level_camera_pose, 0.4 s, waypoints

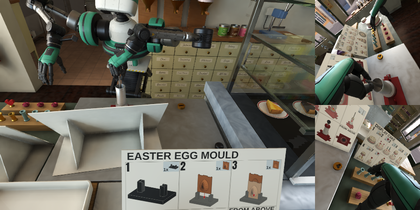R -474 432 767, 0 100 0, -17 0 -99, 96, tips 15 -12 123, 21 106 124, 4 106 125, -13 107 122, -28 104 102. L -154 384 694, 1 100 1, 93 -1 37, 0, tips 16 -35 124, 16 -55 125, 6 -45 63, -10 -43 56, -22 -42 51. Base. Camera 607, 3 60 80, 100 -5 0
R382608442500600500483500401096t500500500i500500500m500500500r500500500l500500500 L461596423501600501593499537000t500500500i500500500m500500500r500500500l500500500 B500500500

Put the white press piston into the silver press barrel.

L461598423501600501593499537000t500498499i500503499
